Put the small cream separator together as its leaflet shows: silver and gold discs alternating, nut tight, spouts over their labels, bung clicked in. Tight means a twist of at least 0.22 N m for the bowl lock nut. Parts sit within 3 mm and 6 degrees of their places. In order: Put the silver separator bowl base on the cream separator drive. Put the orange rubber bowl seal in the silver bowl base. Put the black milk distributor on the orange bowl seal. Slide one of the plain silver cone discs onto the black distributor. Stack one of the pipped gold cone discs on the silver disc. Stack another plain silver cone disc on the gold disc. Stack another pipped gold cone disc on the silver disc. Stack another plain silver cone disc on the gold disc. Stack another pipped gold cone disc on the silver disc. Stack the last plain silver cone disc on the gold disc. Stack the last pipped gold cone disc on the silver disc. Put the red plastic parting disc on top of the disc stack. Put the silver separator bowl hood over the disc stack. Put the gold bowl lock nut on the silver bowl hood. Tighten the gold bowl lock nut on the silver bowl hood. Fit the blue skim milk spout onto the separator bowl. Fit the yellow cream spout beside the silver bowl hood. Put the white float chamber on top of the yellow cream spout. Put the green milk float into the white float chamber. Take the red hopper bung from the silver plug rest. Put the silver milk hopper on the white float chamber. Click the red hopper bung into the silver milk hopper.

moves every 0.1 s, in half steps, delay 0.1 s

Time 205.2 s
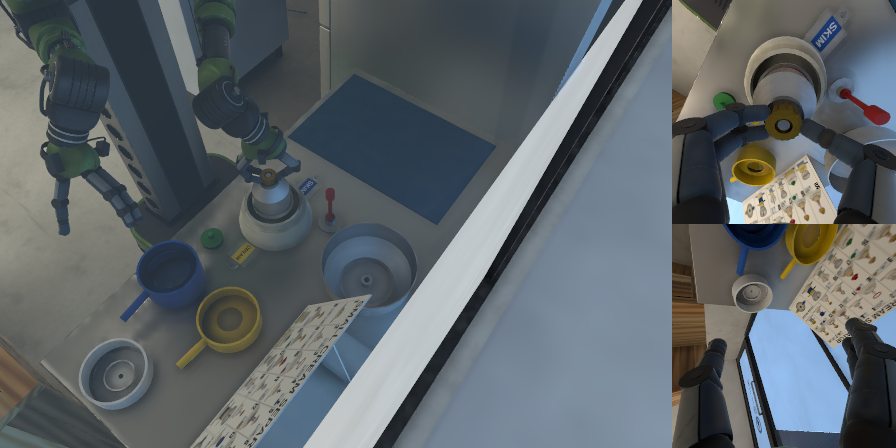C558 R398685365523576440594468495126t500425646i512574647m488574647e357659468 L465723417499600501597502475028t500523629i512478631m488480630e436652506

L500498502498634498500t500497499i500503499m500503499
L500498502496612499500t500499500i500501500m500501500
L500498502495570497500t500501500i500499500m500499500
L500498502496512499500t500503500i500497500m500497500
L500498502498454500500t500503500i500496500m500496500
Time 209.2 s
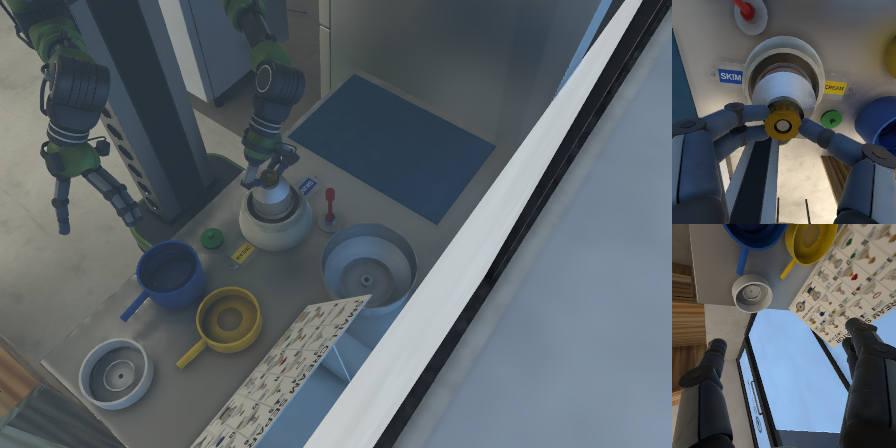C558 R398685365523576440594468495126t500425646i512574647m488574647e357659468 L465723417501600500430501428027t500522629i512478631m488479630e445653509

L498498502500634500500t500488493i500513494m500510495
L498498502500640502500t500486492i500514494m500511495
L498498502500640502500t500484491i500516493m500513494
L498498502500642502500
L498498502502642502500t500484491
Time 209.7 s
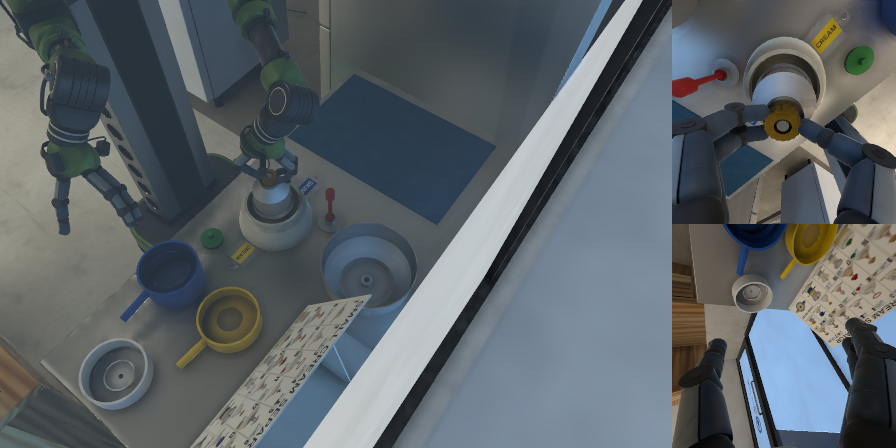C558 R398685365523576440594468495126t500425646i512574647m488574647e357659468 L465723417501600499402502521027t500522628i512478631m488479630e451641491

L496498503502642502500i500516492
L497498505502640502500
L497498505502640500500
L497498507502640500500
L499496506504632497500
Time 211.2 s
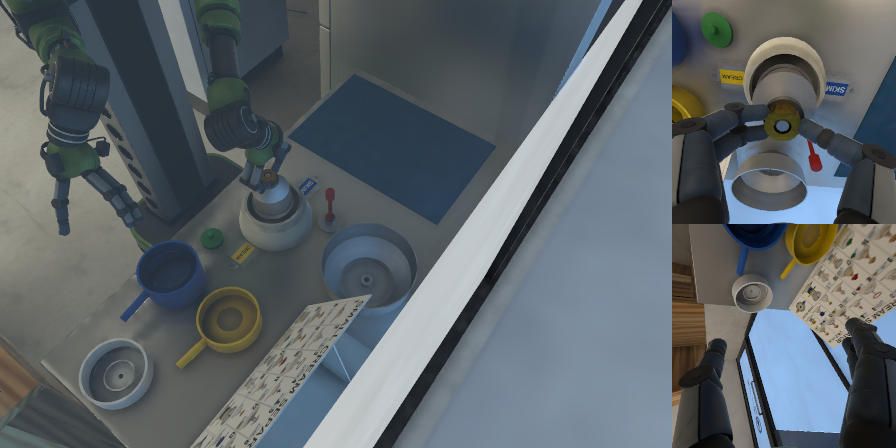C558 R398686365523576440594468495126t500425646i512574647m488574647e357659468 L465723417499600499564501577027t500521628i512478631m488479630e440639485

L501498504500546498500
L501498504500546498500
L501496504500548498500
L499496504502544498500
L499496504500534498500
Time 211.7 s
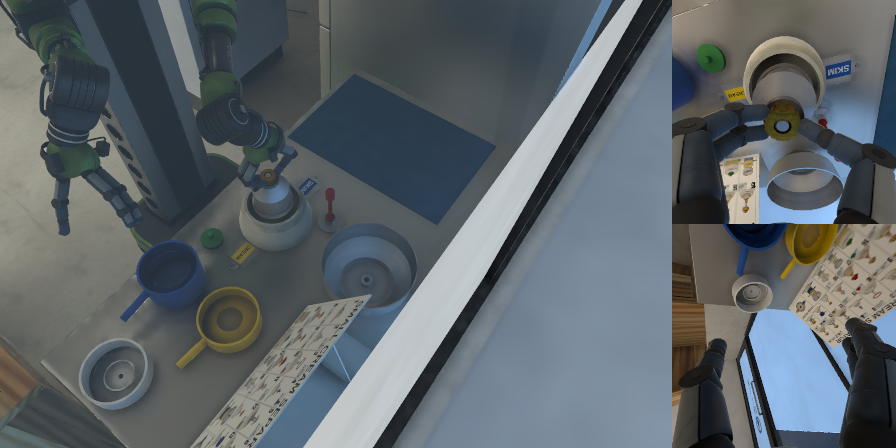C558 R398686365523576440594468495126t500425646i512574647m488574647e357659468 L465723417499600500586501551027t500522628i512477631m488479630e438644491

L498496502500524498500
L498496502500518498500
L498496502500518498500
L499496504500518498500
L501496504500518498500
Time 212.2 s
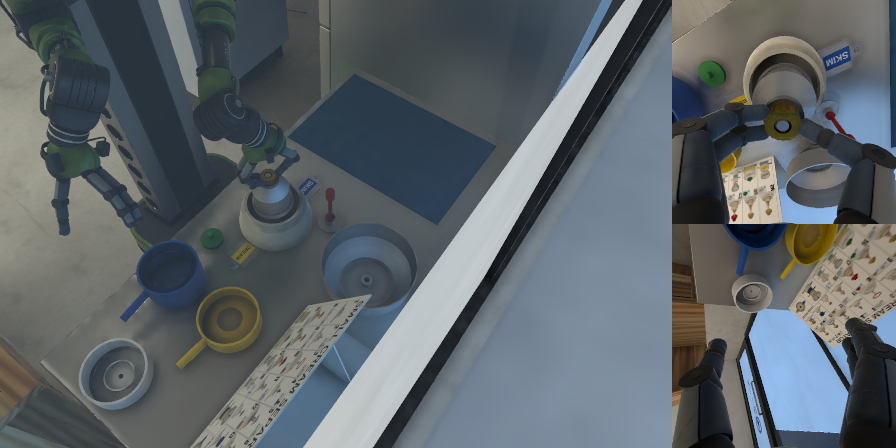C558 R398686365523576440594468495126t500425646i512574647m488574647e357659468 L465723417499600499593501538027t500522628i512477631m488479631e437646494

L501496504502516498500t500485492i500517491m500513493
L501496504502516498500
L499498504500516498500
L499498504498496500500
hold
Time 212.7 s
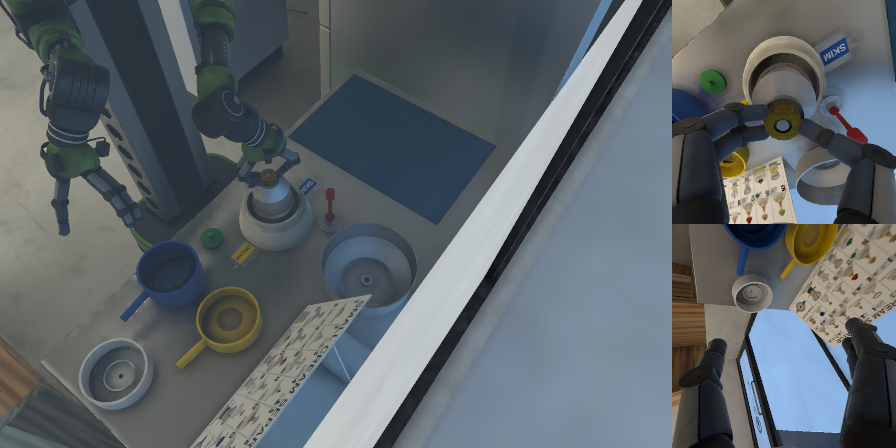C558 R398686365523576440594468495126t500425646i512574647m488574647e357659468 L465723417500600499596501529027t500522628i512477631m488479630e437647496

hold
hold
hold
L500498502502512500500t500489496i500514493m500511495
L500498502502522500500t500490496i500513493m500510495
L501498504500520500500i500514493
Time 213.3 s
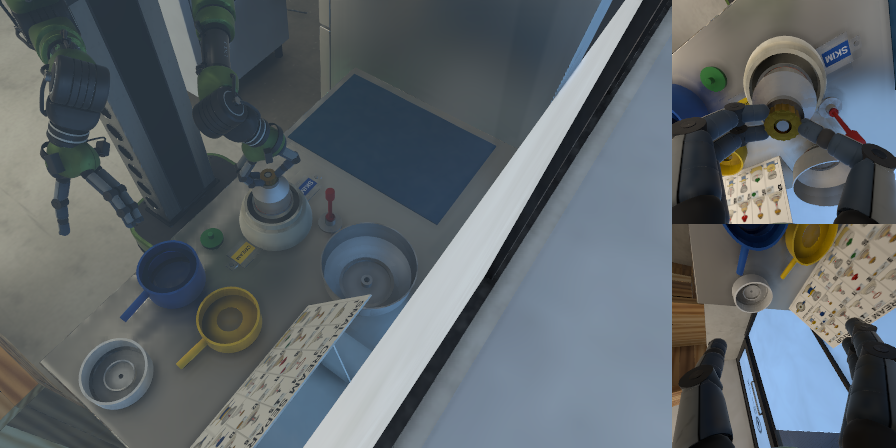C558 R398686365523576440594468495126t500425646i512574647m488574647e357659468 L465723417499600500595501530027t500522629i512478631m488479631e437647496

L499498504500512498500t500487494i500515492m500511494
Lt500485492i500516491m500513493
Lt500484492i500517491
L499498504500502500500
hold
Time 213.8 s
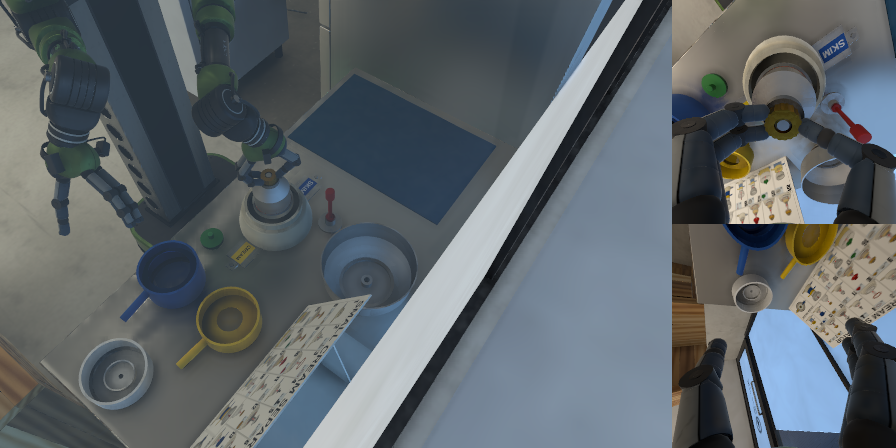C558 R398686365523576440594468495126t500425646i512574647m488574647e357659468 L465723417499600500597501524027t500522629i512478631m488479630e437648497

hold
Lt500487493i500513494m500509496
Lt500494501i500508500m500506501
Lt500513515i500490514m500488515
Lt500536519i500464518m500462518
Lt500549513i500450513m500450513
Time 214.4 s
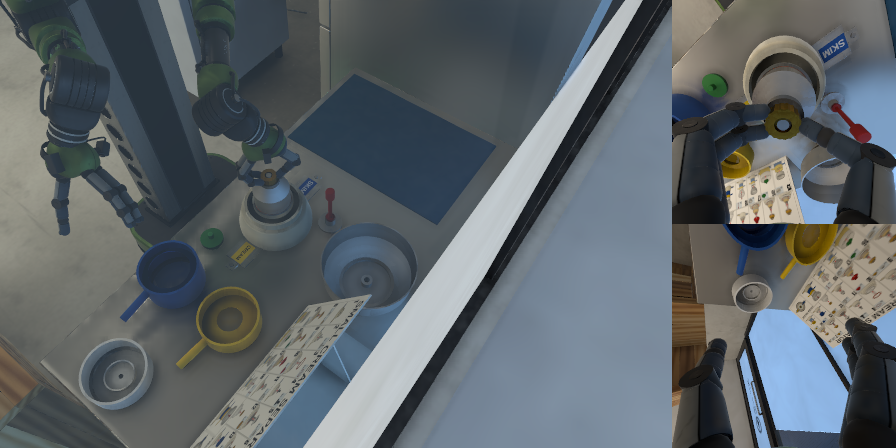C558 R398685365523576440594468495126t500425646i512574647m488574647e357659468 L466722417499600499597501524033t500528638i512477637m488478637e437648497

Lt500538504i500455507m500456506
hold
Lt500508498i500490498m500490498
Lt500504499m500494499
hold
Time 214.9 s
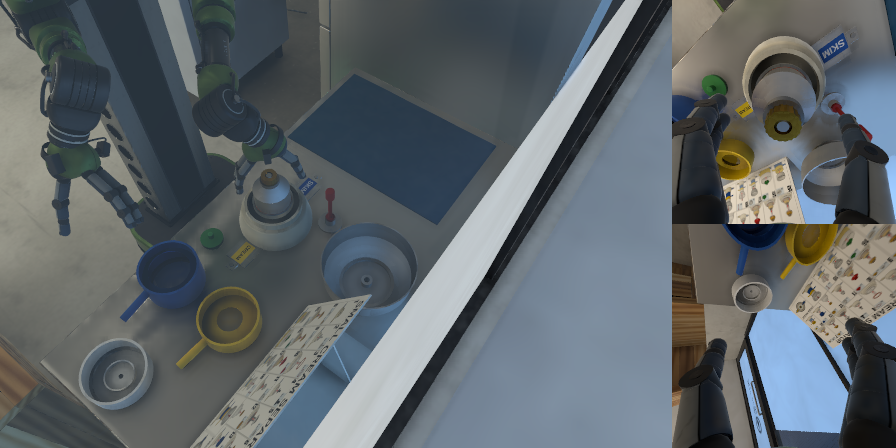C558 R398686364523576440594468495126t500425646i512574647m488574647e357659468 L465723417499600500597501523126t500573646i512428647m488428647e437648497

Rt500495498i500505498m500505498
Rt500486492i500514492m500514492
Rt500477485i500523486m500523486
Rt500477483i500524484m500524484
hold
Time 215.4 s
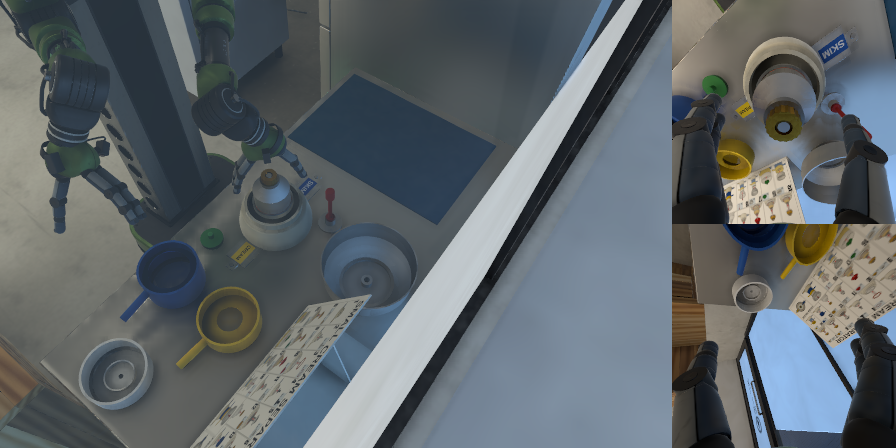C558 R398685365523576440594468495126t500409636i512590638m488590638e357659468 L465723417499600500597501523126t500575646i512426647m488426647e437648497

hold
hold
hold
R503502506504498501500t500505503i500496502m500496502 L498484502
R505510507509498503500t500513509i500487508m500487508 L500468502
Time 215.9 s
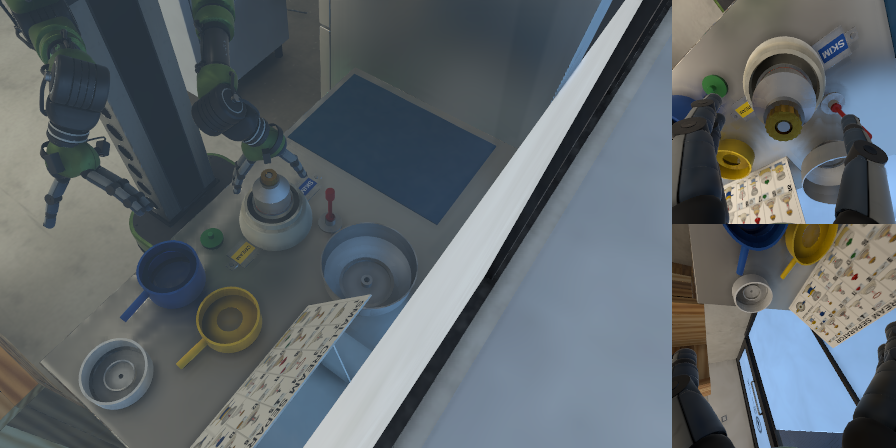C558 R398686365523577440595468495126t500401629i512601630m488601630e357659468 L465723417499600500597501523126t500575646i512426647m488426647e437648497

R514540510520494509500i500487508m500487508 L500450502
R519572515529490513500t500505503i500489507m500489507 L503440506t500496500i500505500m500504500
R525602518537488516500t500504503i500497502m500497502 L519444517500502500500t500488500i500512500m500512500
R528614520541486517500t500502501i500498501m500498501 L542454531500506500500
R528620522542486519500t500510505i500494503m500494503 L569468551500510500500t500490499i500510499m500511499
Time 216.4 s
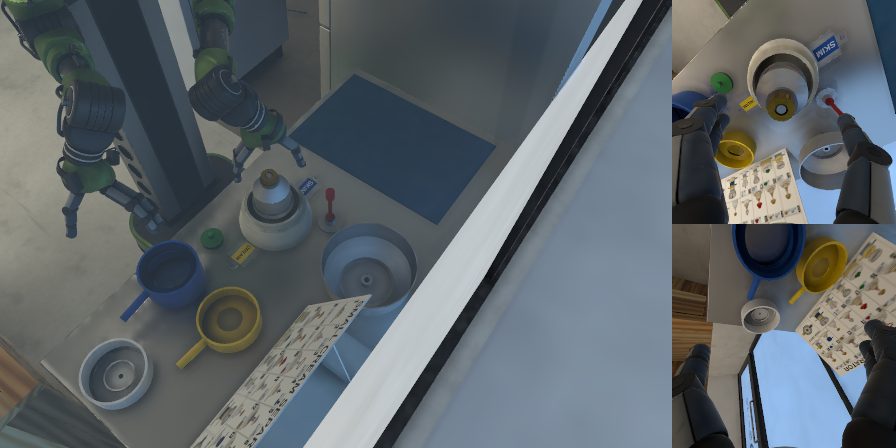C558 R402702368519589459597478495126t500412637i512588638m488588638e361660461 L468712419499600500598501522113t500565646i512436647m488436647e437650501

R528622522542486521500t500502501i500497501m500497501 L588478562500512500500t500490499i500510499m500511499
R528622522540488522500t500508504i500492504m500492504 L597486571500512500500t500489500i500511500m500511500
R528618520540488520500t500514506i500488506m500488506 L599492572500512500500t500488500i500512500m500512500
R525606518536490518500t500516507i500487506m500487506 L599496572500514498500t500488500i500512500m500513500
R521590517529490515500t500495498i500503499m500503499 L599500572502514498500t500488500i500512500m500512500
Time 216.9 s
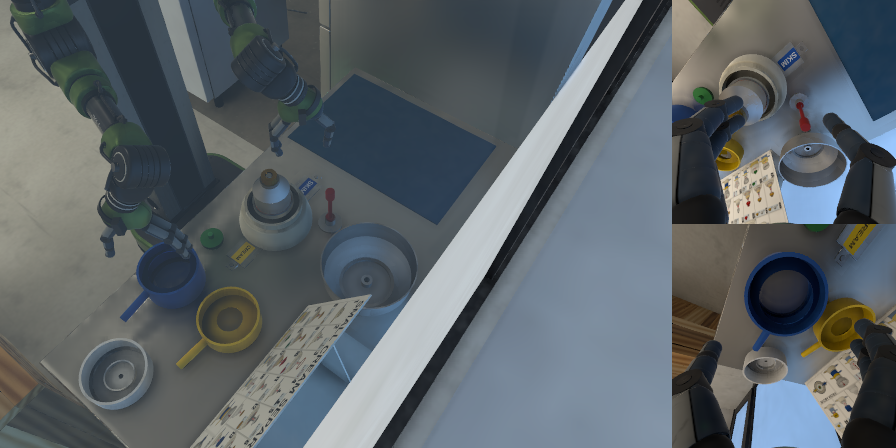C558 R408728372506599489600494500126t500427644i512576644m488576644e371660447 L488709433499600499599501513081t500550646i512452647m488452647e442654512

R514566514520492513500t500486494i500510496m500510496 L599502572502514498500t500488500i500512500m500512500
R510546511514494510500t500485493 L599502572500512498500t500488500i500512500m500512500
R505524505509496505500i500506497m500506497 L599502572500512498500t500488500i500512500m500512500
L599502572500512498500t500488500i500512500m500512500
L599504572500514498500t500488500i500512500m500512500
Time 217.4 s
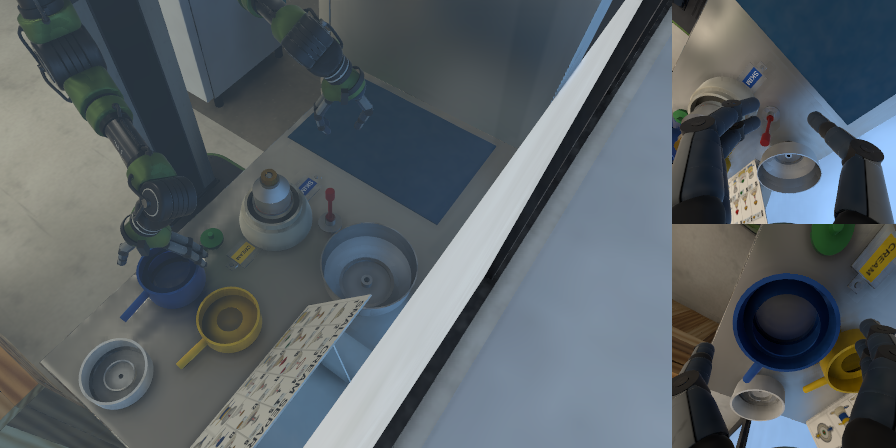C558 R410738374500600500600500504126t500413638i512585640m488585640e377659440 L510709448499600500600501503046t500532646i512469647m488470647e445656520

L599504570500514498500t500496499i500503499m500503499
L595506569500512498500t500487497i500510498m500510498
L590506564500512498500t500498500i500502500m500501500
L576504556500510498500t500489497i500509498m500509498
L565502546500508498500t500503501i500500501m500499501
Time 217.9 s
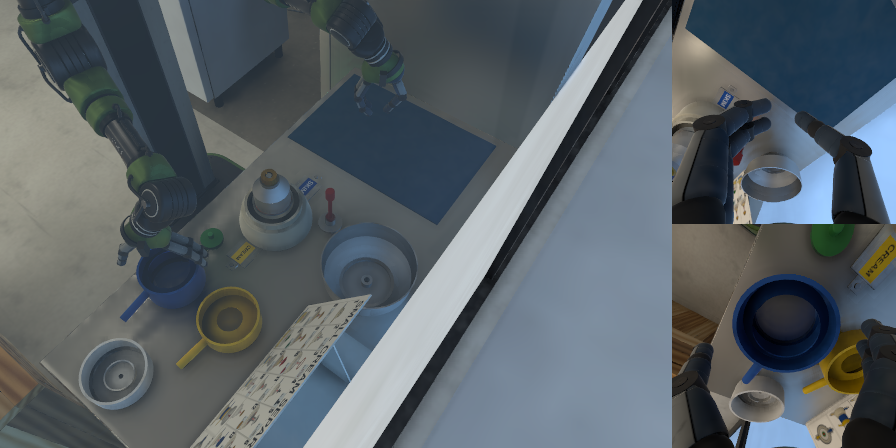C558 R410738374500600500600500504126t500413638i512586639m488586639e376659440 L530711462500600500600500494025t500521644i512478646m488479646e451656524

L546500535500506498500
L533500525t500505502
L517502515
hold
hold
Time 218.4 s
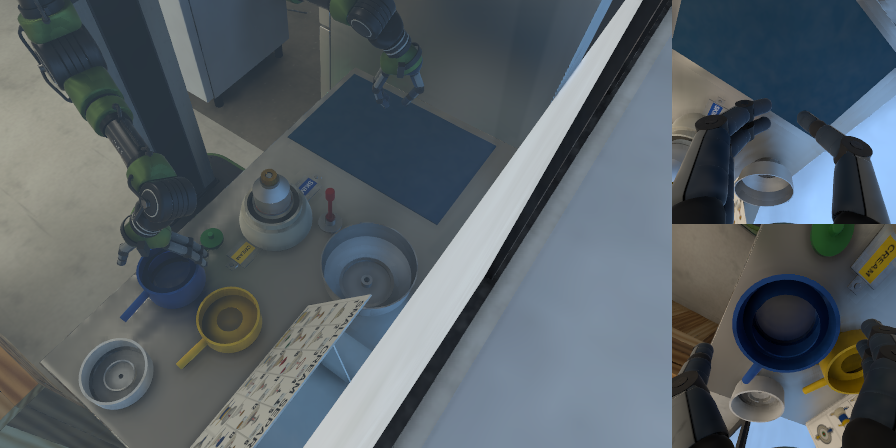C558 R410738374500600500600500504126t500413638i512586639m488586639e376659441 L537711467500600500600500491028t500523645i512478646m488478646e453656525

L498498502
hold
R500502502
R500520502
R500540500
R498552500
R498550500
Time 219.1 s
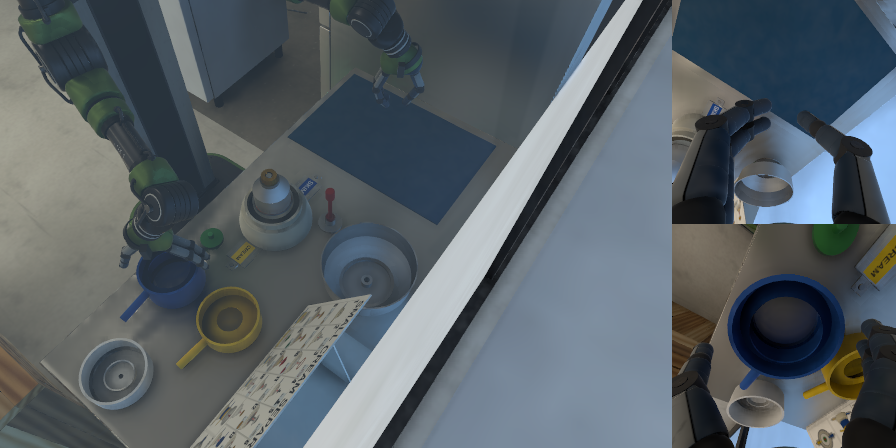C558 R410744374500600500600500504126t500413638i512586639m488586639e378658439 L537711467501600500600499491028t500523645i512478646m488478646e453656525

R498534500
hold
hold
Rt500503502i500496503m500496503
Rt500510507i500488507m500488507
Rt500510507i500488507m500488507
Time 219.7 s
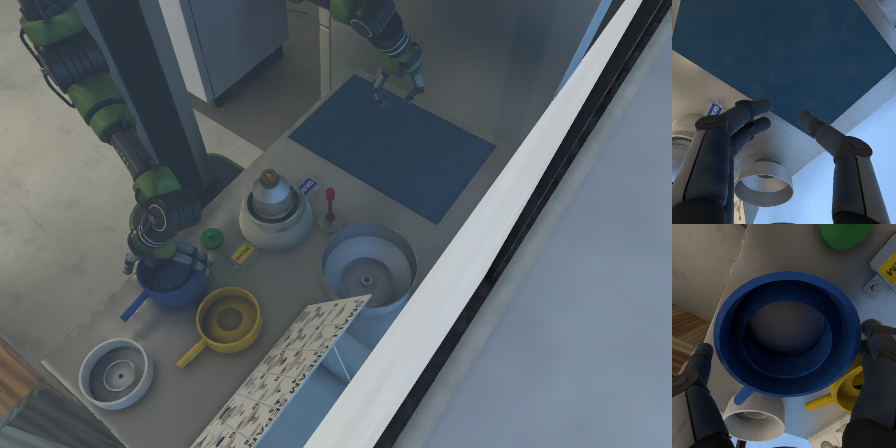C558 R410748374500600500600500504126t500414639i512584641m488584641e379658437 L537711467501600500600499491028t500523645i512478646m488478646e453656525

Rt500511506i500487505m500487505
Rt500505502i500499500m500499500
Rt500506503i500498501m500498501
Rt500510504i500496502m500496502
Rt500512505i500491504m500491504
hold
Rt500512504i500490504m500490504
hold
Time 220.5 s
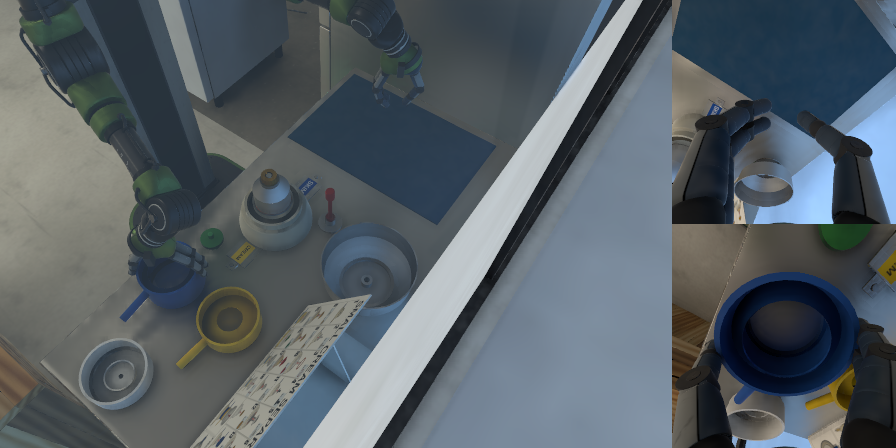C558 R410748374500600500600500504126t500423644i512577645m488577645e379658437 L537711467501600500600499491028t500523645i512478646m488478646e453656525

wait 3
R501488506496512499500
R504474510489528494500
R507460519481556485500
R509450529478582475500
R512442536479602469500
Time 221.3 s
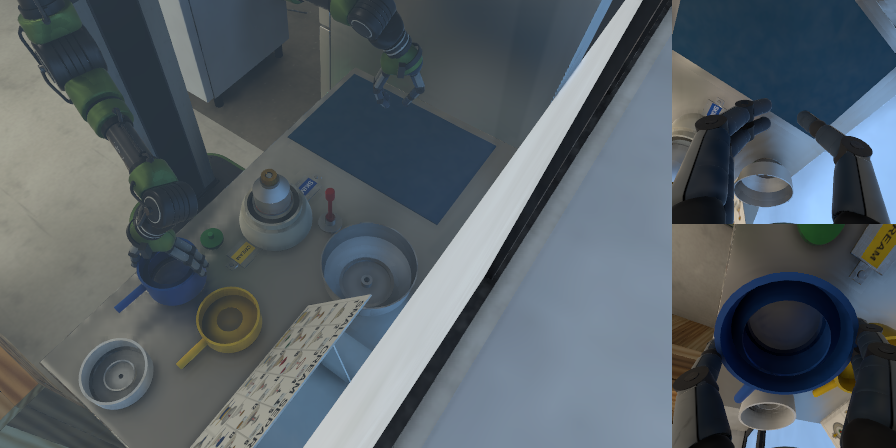C558 R412743376506599490597492477126t500424644i512576645m488576645e374660443 L537711467501600500600499491028t500523645i512478646m488478646e453656525

R513440538484610464500
R517440540494612463500
R517442540504612461500
R521440541512610463500
R523440541520610464500
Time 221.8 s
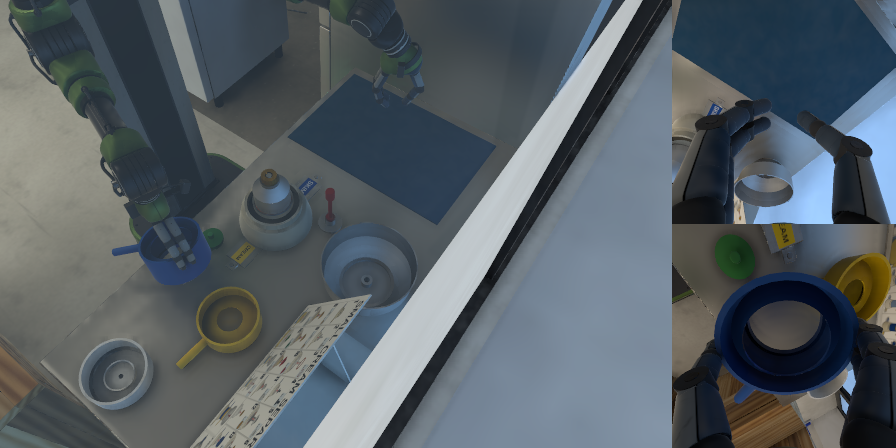C558 R415730384517595475544470416126t500424644i512576645m488576645e366661454 L537711467500600500600499491028t500523645i512478646m488478646e453656525

R526438544525610465500
R528438546527610467500
R531436550529610469500t500509504i500490504m500490504
R535436551530610471500
R542434554532610474500
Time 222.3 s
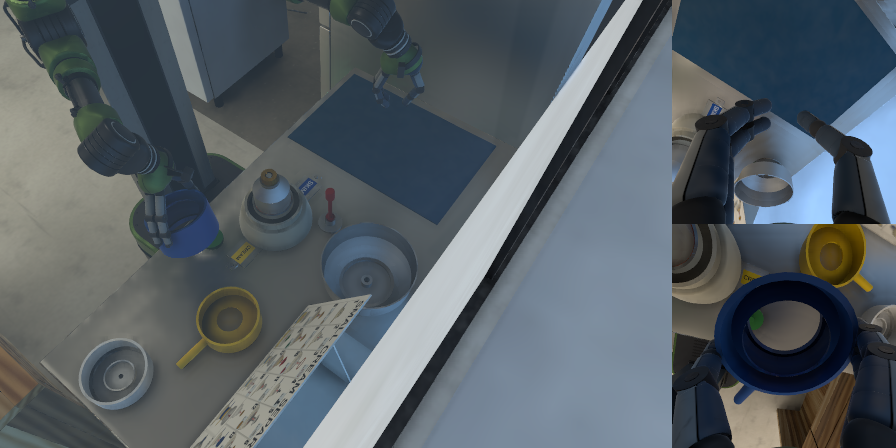C558 R422717394519596478461486409126t500423644i512576645m488576645e360660464 L537711467501600500600499491028t500523645i512478646m488478646e453656525

R550432556533610478500
R565428560536610484500t500511504i500492503m500492503
R577430562537608492500
R594436561535596502500
R607446559530580511500
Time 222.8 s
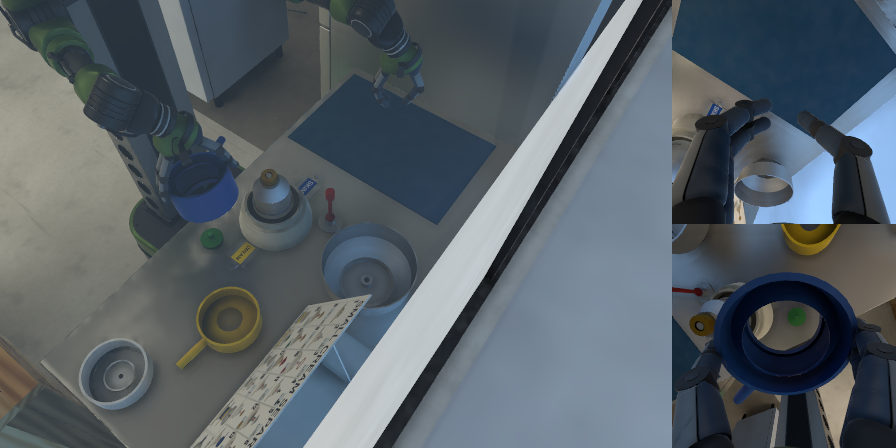C558 R436703406513599489407508465126t500423644i512575645m488576645e353659468 L537711467501600500600499491028t500523645i512478646m488478646e453656525

R618462553523558516500
R621478546517540517500
R610496538512524512500
R590508531
R564512522502504502500
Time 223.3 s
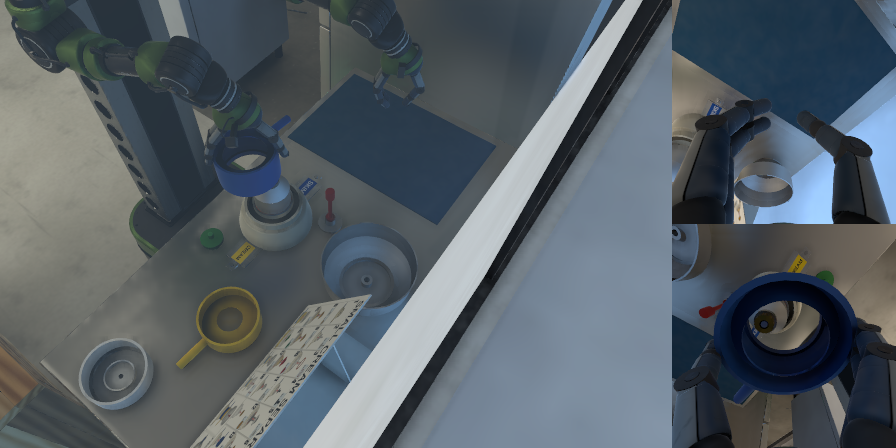C558 R460699416500600500400500495126t500423644i512575645m488576645e367661454 L538711467501600500600499491028t500523645i512478646m488478646e453656525

R543512515
R522506509
hold
hold
hold
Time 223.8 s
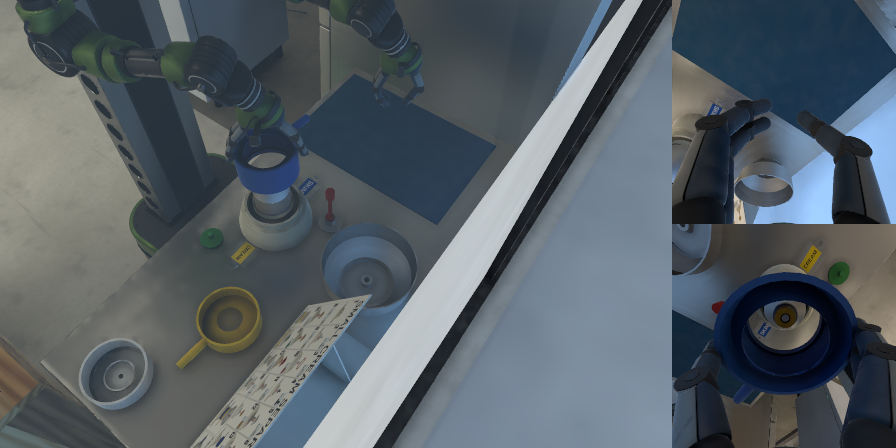C558 R466701418500600500400500495126t500423644i512575645m488576645e371660452 L537711467501600500600499491028t500523645i512478646m488478646e453656525

hold
R498498500
R498498500
R498498498
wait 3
R498520498502500502500
R497542496505500503500
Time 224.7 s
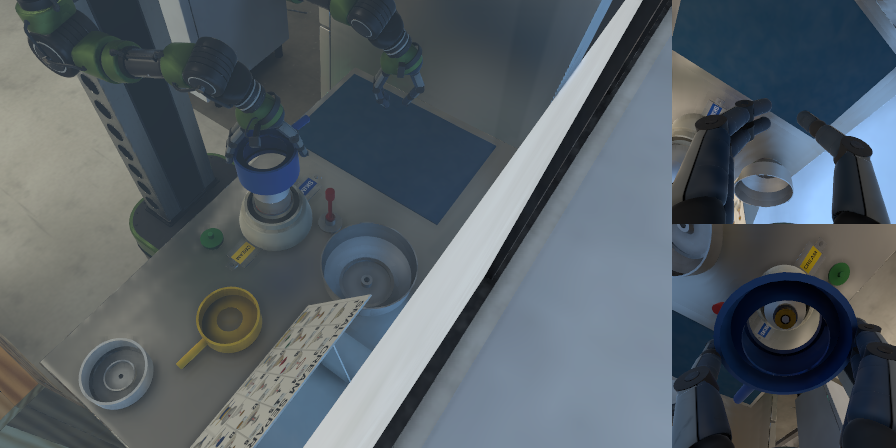C558 R466701417500600500400500495126t500423644i512575645m488576645e371660452 L537711467501600500600499491028t500523645i512478646m488478646e453656525

R497564494
R497572496
R498576500
R496576503
R496574503
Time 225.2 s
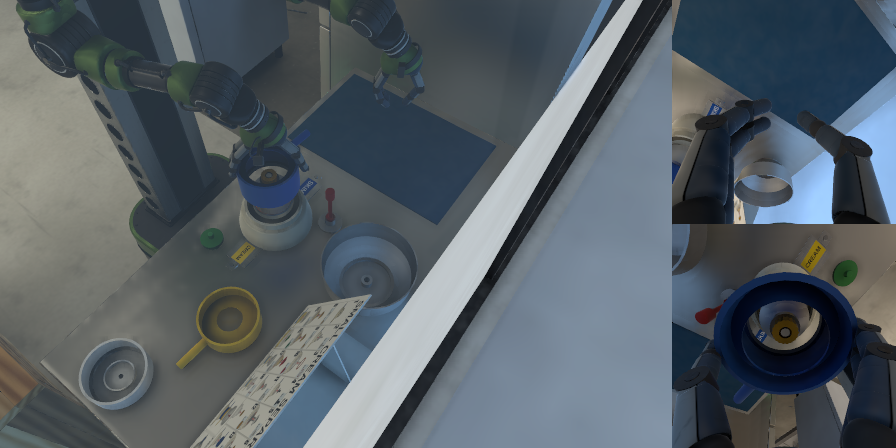C558 R466715416498600502400498495126t500423644i512576645m488576645e371660452 L537711467501600500600499491028t500523645i512478646m488478646e453656525

R498570500
R498556500
R498540500
R498526502
R498520502t500508503i500494502m500494502
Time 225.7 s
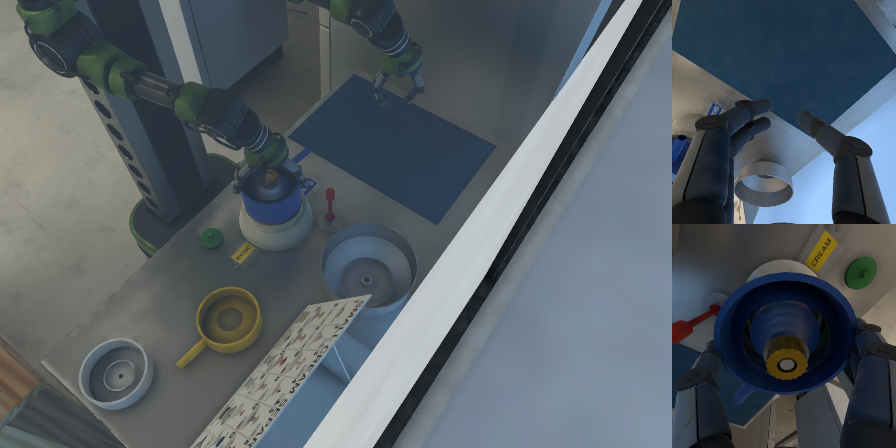C558 R465728416498600502400498495126t500423644i512576645m488576645e372660452 L537711467501600500600499491028t500523645i512478646m488478646e453656525

Rt500503501i500498501m500498501
Rt500499500i500501500m500501500
R498500500t500498499i500502499m500502499
R498500500500500500500t500497498i500503498m500503498
Rt500497498i500503498m500503498
Rt500497498
Rt500498499i500502498m500502498
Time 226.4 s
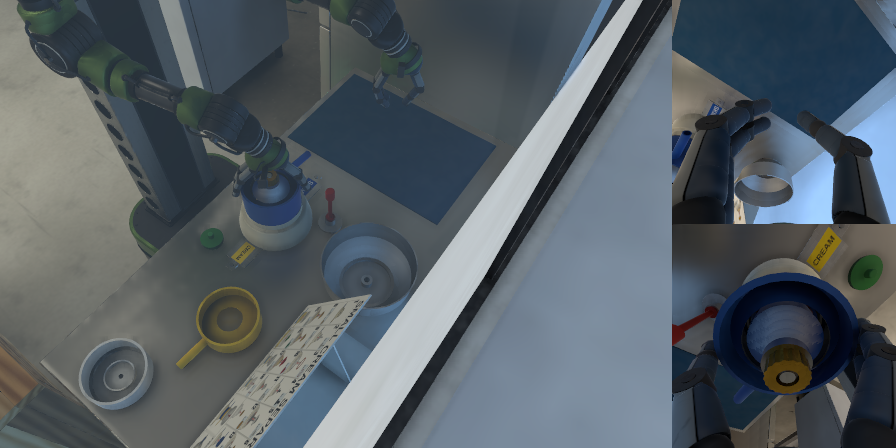C558 R465731417498600502400498495126t500418641i512580643m488580643e372660452 L537711467501600500600499491028t500523645i512478646m488478646e453656525

Ri500502499m500502499
Rt500499500i500502499m500502499
Rt500499499
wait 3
R498482498
R497464492t500497498i500504497m500504497
R489450471500504500500
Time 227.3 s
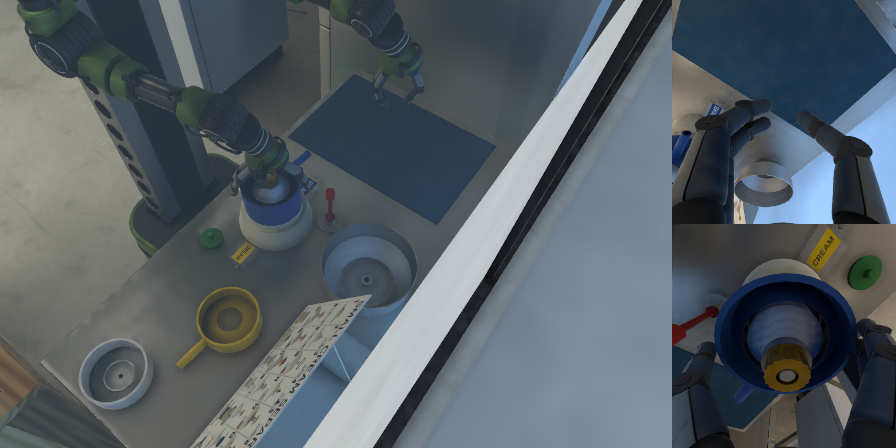C558 R465728416498600502400498495126t500416640i512583641m488583641e372660452 L537711467501600500600499491028t500523645i512478646m488478646e453656525

R480450444500506500500i500503498m500503498
R471472414500508500500
R467496390498510500500t500499500
R464522380498512500500
R463534376498512498500
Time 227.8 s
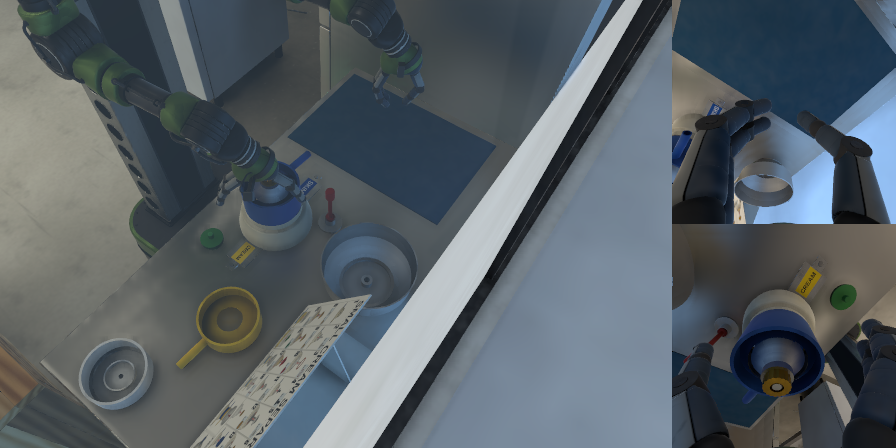C558 R460724398498600502400498502126t500413638i512586639m488586639e374660448 L537711467501600500600499491028t500523645i512478646m488478646e453656525

R462542381498512498500
R462544381498510498500
R462546383498510500500
R464548382498510500500
R464546384498512498500
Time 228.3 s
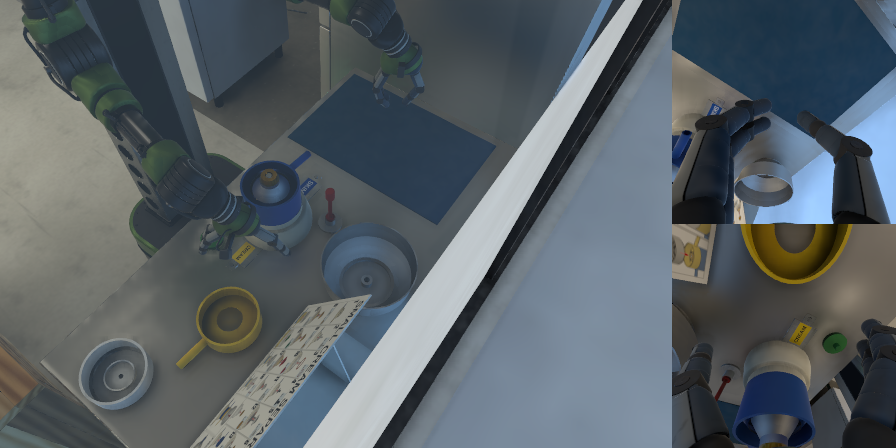C558 R453734372499600502400499509126t500413638i512586639m488586639e381658437 L537711467501600500600499491028t500523645i512478646m488478646e453656525

R467542390496512499500
R469536402496510499500
R472528420498508500500
R478520441498506500500
R485512458
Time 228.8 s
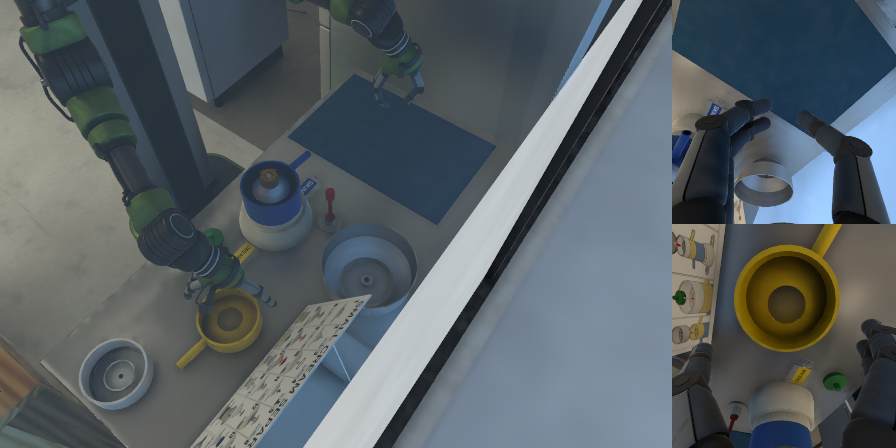C558 R446742351500600501401500517126t500413638i512586639m488586639e386652422 L537711467501600500600499491028t500523645i512478646m488478646e453656525

R492506477
R496500490
hold
hold
hold
hold
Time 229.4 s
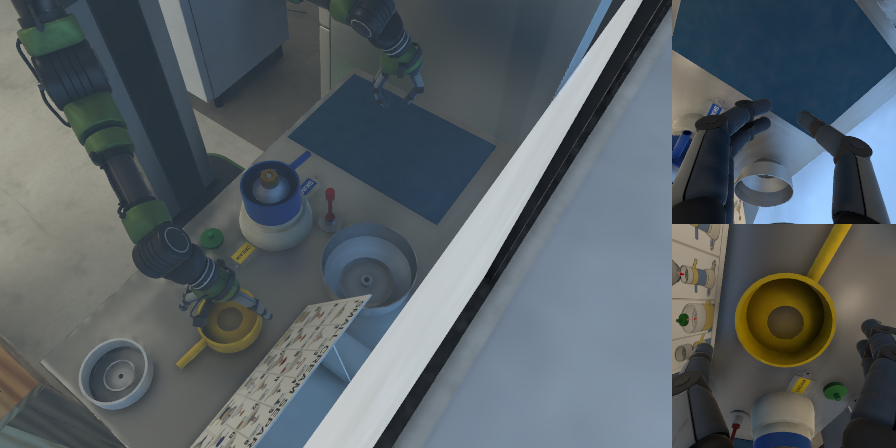C558 R446743348500600500401500517126t500413638i512586639m488586639e387651419 L537711467501600500600499491028t500523645i512478646m488478646e453656525

hold
hold
R501498504
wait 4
R498504502e501504496 L498506502e504504497
R498512502e501512496 L498514502e504512497
R498516502e501516496 L498516502e504516497
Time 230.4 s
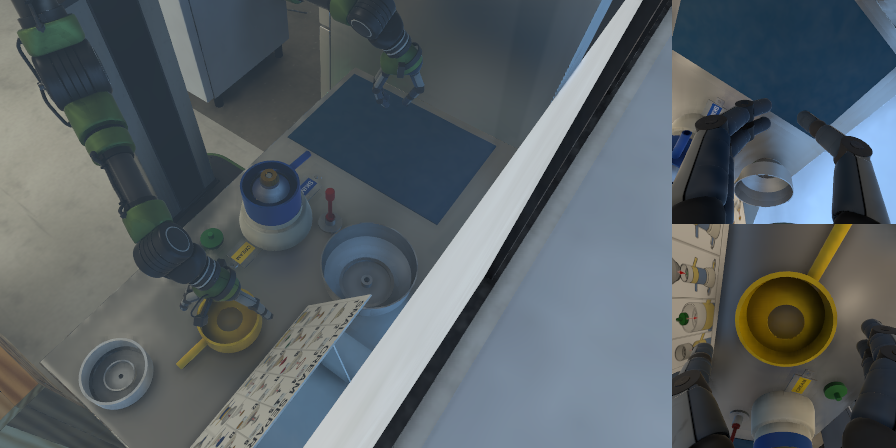C558 R446743349500600500401500517126t500413638i512586639m488586639e387652419 L537712467501600500600499491028t500523645i512478646m488478646e453657525

Re501512496
hold
hold
L498500502
hold
hold
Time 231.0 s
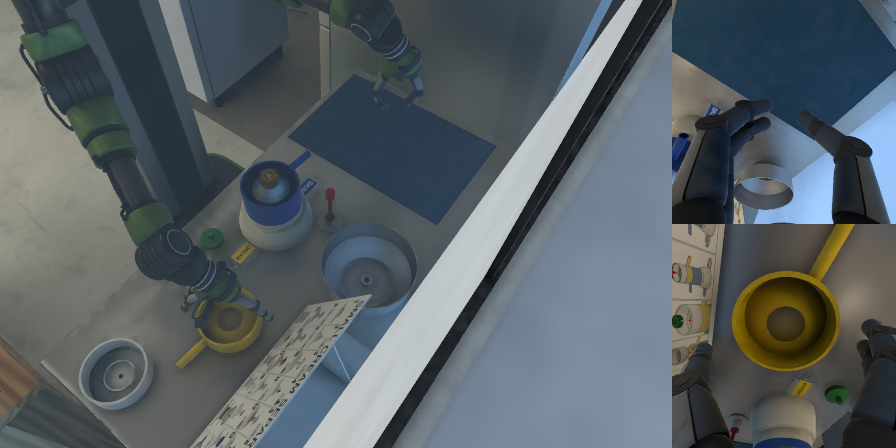C558 R446745349500600500401500517126t500413638i512586639m488586639e387653419 L537714467501600500600499491028t500523645i512478646m488478646e453658525

hold
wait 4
R498520500
R496540499500500498500
R496554499
R496550501
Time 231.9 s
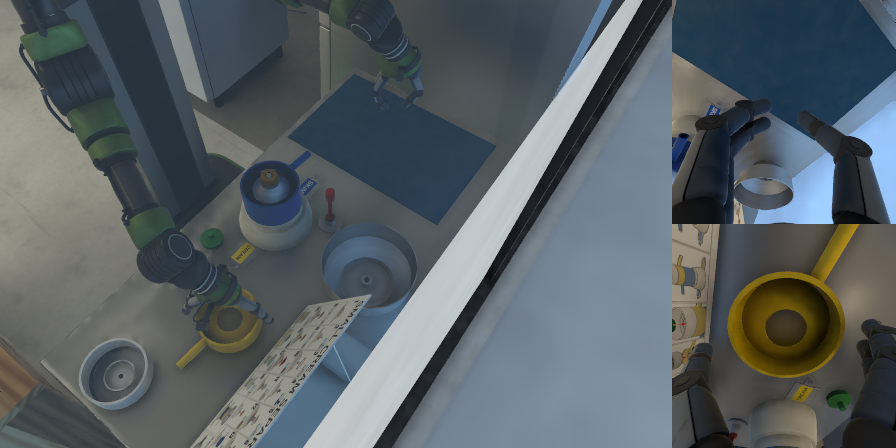C558 R445751348500600500401500517126t500413638i512586639m488586639e389651415 L537714467501600500600499491028t500523645i512478646m488478646e453658525

R496532503
R498514502
hold
Rt500506504i500496503m500496503
Rt500514507i500488507m500488507
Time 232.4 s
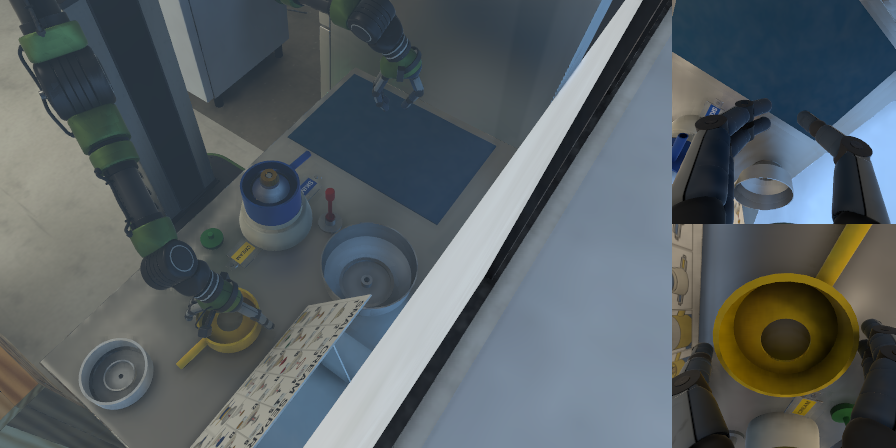C558 R445755348500600500401500517126t500414639i512585640m488585640e391648411 L537714467501600500600499491028t500523645i512478646m488478646e453658525

Ri500488507m500488507
Rt500512504i500488505m500487505
Rt500499499i500499500m500499500
Rt500502501i500497501m500498501
Rt500508504i500495502m500496502
Rt500511505i500493503m500493503
Rt500512505i500490504m500489504
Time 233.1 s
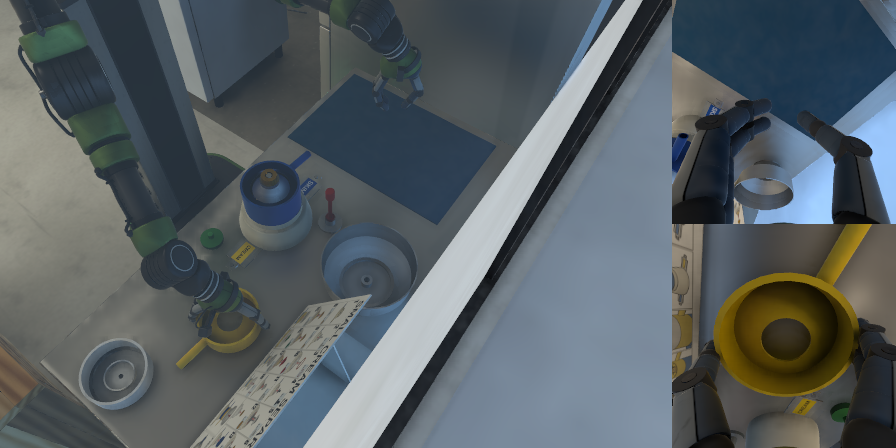C558 R446755348500600500401501517126t500423644i512577644m488577644e391648411 L537714467501600500600499491028t500523645i512478646m488478646e453658525

Rt500513505i500489505m500488505
Rt500512505m500489505
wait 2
R499484506
R500464514t500510504i500492503m500492503
R507434531500498500500t500506503i500496502m500496502
R512410549
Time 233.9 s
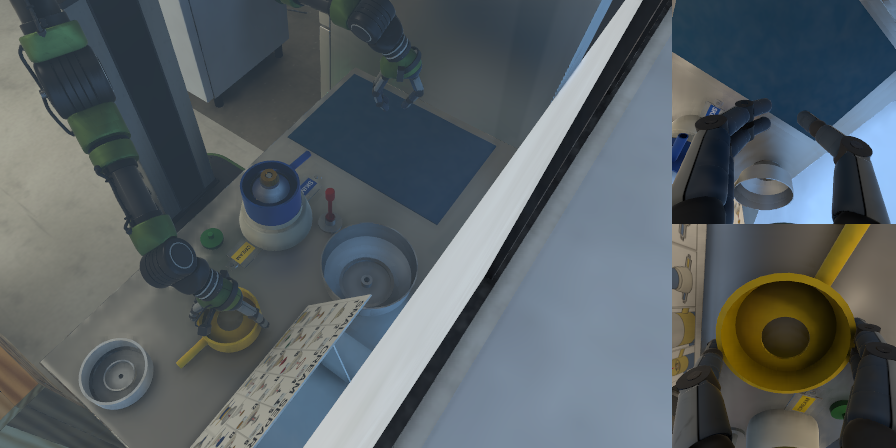C558 R446752349500600500401500517126t500424645i512575646m488575646e388653418 L537714467501600500600499491028t500523645i512478646m488478646e453658525

R515394566500496500500
R519392578500496500500
R522394583500496500500i500495502m500495502
R525400589500496500500
R528406593502494500500
